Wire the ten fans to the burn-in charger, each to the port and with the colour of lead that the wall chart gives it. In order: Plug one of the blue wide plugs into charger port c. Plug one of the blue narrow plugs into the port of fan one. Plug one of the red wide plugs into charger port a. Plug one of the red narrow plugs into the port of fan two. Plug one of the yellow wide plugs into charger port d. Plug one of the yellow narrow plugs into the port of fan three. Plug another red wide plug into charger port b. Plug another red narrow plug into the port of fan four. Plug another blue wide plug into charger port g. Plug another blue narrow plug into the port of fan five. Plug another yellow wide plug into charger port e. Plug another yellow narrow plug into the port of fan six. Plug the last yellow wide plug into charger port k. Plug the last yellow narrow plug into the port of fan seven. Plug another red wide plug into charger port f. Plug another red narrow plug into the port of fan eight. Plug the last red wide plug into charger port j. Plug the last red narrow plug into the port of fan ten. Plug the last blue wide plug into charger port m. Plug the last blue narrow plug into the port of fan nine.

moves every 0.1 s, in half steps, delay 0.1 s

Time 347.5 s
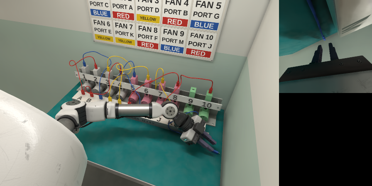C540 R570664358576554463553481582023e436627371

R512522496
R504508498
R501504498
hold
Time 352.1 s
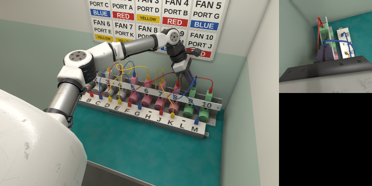C540 R554626416549585482465501406007e448579379

hold
hold
hold
R498502499499500497500
R498506499498500496500
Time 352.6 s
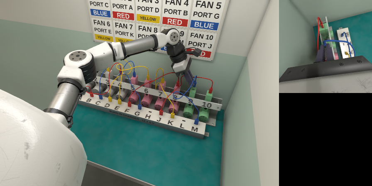C540 R554626416550585482464501407007e448579379

R498510499498500496500
R501510498498500496500
R501510498
R500510500
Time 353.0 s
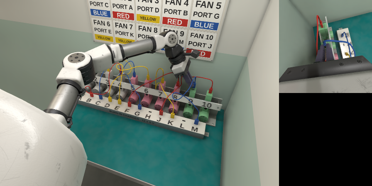C540 R554628415552583480464500407007e447581379

R498512499
R497512501
R501512498
R504514498
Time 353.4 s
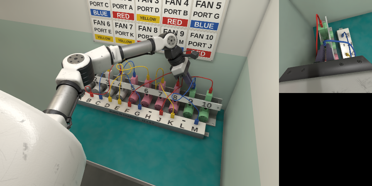C540 R554629415553583480464501407007e446582379

R504516498
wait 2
R503518499
R504522498
R504524498
